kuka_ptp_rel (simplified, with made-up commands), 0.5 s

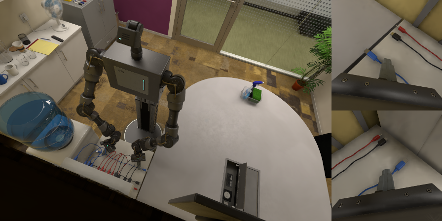R joints 38 11 -109 68 3 -76 128, 474 -148 770, 62 -33 -71, -47 -88 0, 0. L joints 38 15 -109 70 7 -75 124, 478 176 770, 63 32 -71, 46 -89 0, 0. Torso joints 942. Base. Camera 702 331 2128, -52 -8 -85, -33 94 11

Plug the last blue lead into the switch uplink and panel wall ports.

R: PTP_REL {A1 -0.75, A2 1.11, A3 -11.48, A4 11.60, A5 7.32, A6 -10.87, A7 4.32}
R: GRIP(27.0)
L: PTP_REL {A1 0.27, A2 0.45, A3 -12.70, A4 10.86, A5 5.33, A6 -11.17, A7 7.10}
L: GRIP(27.0)
